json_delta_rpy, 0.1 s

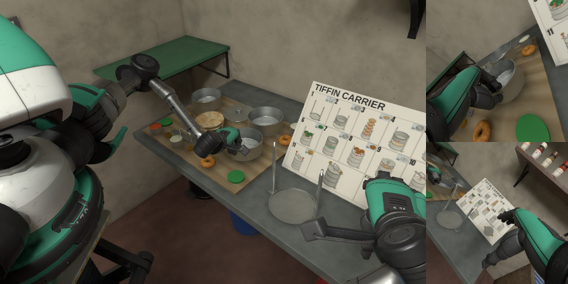R 652 38 277, 8 38 -92, 20 90 39, 96, tips 15 -12 123, 21 106 124, 4 106 125, -13 107 122, -28 104 102. L 369 470 65, 9 33 -94, -24 -91 -34, 0, tips 15 -40 124, 24 -53 125, 5 -55 125, -10 -40 64, -21 -39 57. Base. Camera 483 -313 706, -19 78 -60, 98 16 -10

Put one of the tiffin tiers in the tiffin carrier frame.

{"left": {"position": {"x": 0.5, "y": -0.7, "z": 17.6}, "rotation": {"roll": -0.1, "pitch": 0.1, "yaw": -0.5}, "middle": {"middle_x": -0.2, "middle_y": 1.3, "middle_z": 0.3}, "ring": {"ring_x": 0.0, "ring_y": 0.1, "ring_z": -0.9}}}
